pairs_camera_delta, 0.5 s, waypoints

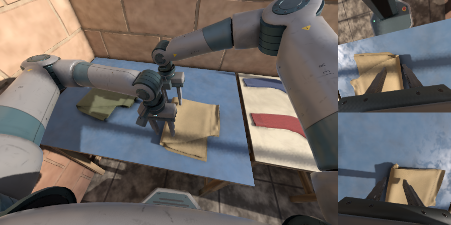R 23 -54 684, 17 62 76, 96 6 -26, 59. L -17 85 579, 17 63 76, -96 -7 26, 58. Base. Head 6 53. Camera 563, 0 -60 -80

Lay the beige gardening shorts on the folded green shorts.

R: position x=-1 y=+14 z=+19 rotation rx=-0.2 ry=+0.0 rz=+0.0 | L: position x=+0 y=+14 z=+19 rotation rx=+0.1 ry=+0.0 rz=-0.1 | base forward=+0 left=+0 turn_left=+0.0
